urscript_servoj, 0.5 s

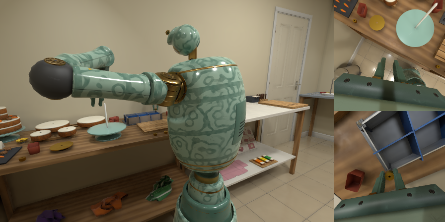R joints 85 31 -59 37 103 -116 -95, 644 -391 924, 1 2 -100, 70 71 2, 23. L joints 124 75 -89 134 129 -112 81, 412 305 1107, 40 0 -92, -24 -97 -10, 22. Torso joints 295. Base. Camera -253 689 1222, 57 -79 -22, -82 -58 -3
servoj([1.4902, 0.5348, -1.0249, 0.6480, 1.7978, -2.0185, -1.6496]) # right
rq_move(202) # right
servoj([2.1668, 1.3140, -1.5490, 2.3423, 2.2500, -1.9562, 1.4080]) # left
rq_move(205) # left
set_torso([0.295])
set_base([0.000, 0.000, 0.0000])

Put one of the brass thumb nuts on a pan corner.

servoj([1.4835, 0.5230, -1.0256, 0.6205, 1.7793, -1.9914, -1.6596]) # right
rq_move(254) # right
servoj([2.1657, 1.3104, -1.5497, 2.3398, 2.2488, -1.9558, 1.4086]) # left
set_base([0.000, 0.000, -0.0003])
